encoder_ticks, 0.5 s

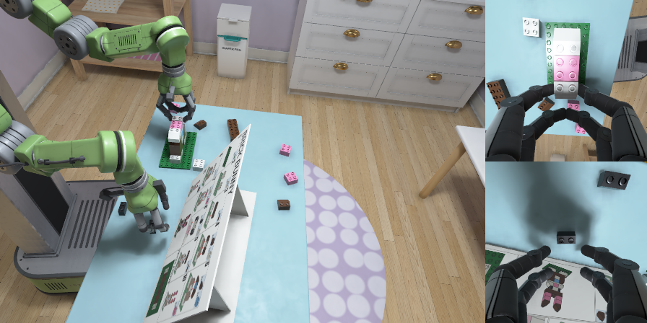R joints 21 -11 14 111 136 132 18, 399 -304 776, 20 2 -98, -7 100 0, 42, tips 19 -29 147, 18 29 146, -18 29 147, -18 -29 147. L joints -24 -12 57 65 124 144 141, 436 26 829, 1 -1 -100, -99 12 -1, 24, tips 19 19 145, 18 -21 146, -18 -4 140, -18 5 140. Torso joints 667. Base. Camera 529 -751 1498, 10 65 -75, 99 -7 7
2288,1924,2207,3312,3599,3551,2257,42,19,-29,147,18,29,146,-18,29,147,-18,-29,147,1770,1913,2699,2792,3453,3690,3647,24,19,19,145,18,-21,146,-18,-4,140,-18,5,140,667,0,0,2048

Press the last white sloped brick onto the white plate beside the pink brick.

2287,1925,2207,3311,3599,3552,2257,43,19,-29,147,18,30,146,-18,28,147,-18,-28,147,1772,1918,2682,2797,3464,3676,3655,10,19,-14,127,18,26,116,-18,23,121,-18,-22,121,667,0,0,2048
